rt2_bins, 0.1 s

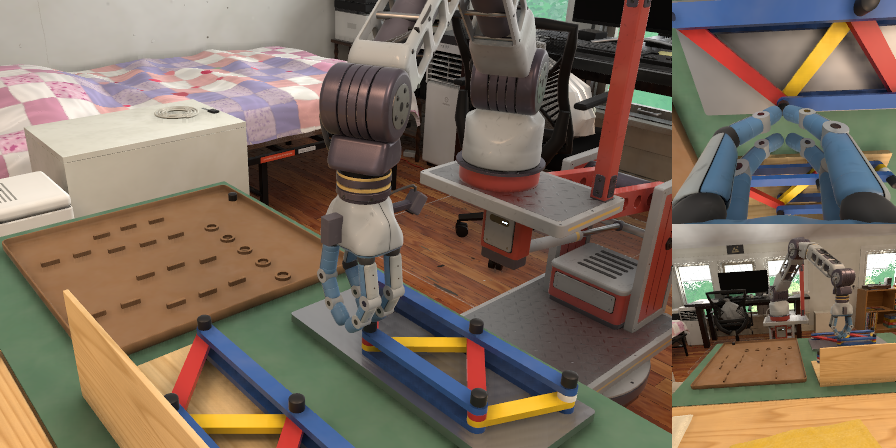R 933 289 81, 1 0 -100, 1 100 0, 0, tips 18 -10 146, 18 7 147, -18 9 147, -18 -8 147. Base. Camera 1381 802 508, -57 -71 -42, -78 62 1

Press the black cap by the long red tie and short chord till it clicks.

0 128 128 128 128 128 128 254 128 129 128 128 128 128 128 127 128 128 128 128 128 128 128
